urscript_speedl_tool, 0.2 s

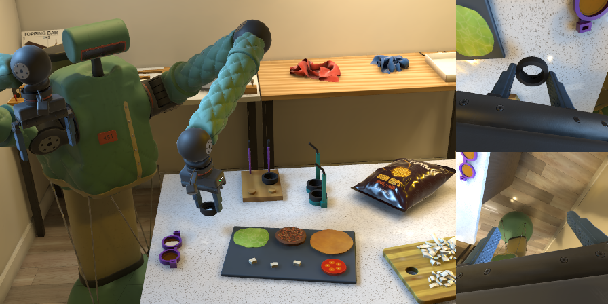R -469 611 1310, 0 100 0, -80 0 -60, 110. L -101 855 1410, 10 98 19, -89 0 45, 50. Base. Camera 936, -3 44 90, 100 6 0

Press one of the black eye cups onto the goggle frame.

speedl(in_tool([-0.002, 0.001, -0.001, 0.00, 0.00, 0.00]), a=5) # right
rq_move(0) # right
speedl(in_tool([0.232, 0.053, -0.051, -0.13, 0.04, -0.69]), a=5) # left
rq_move(166) # left
set_base([0.000, 0.000, 0.00])
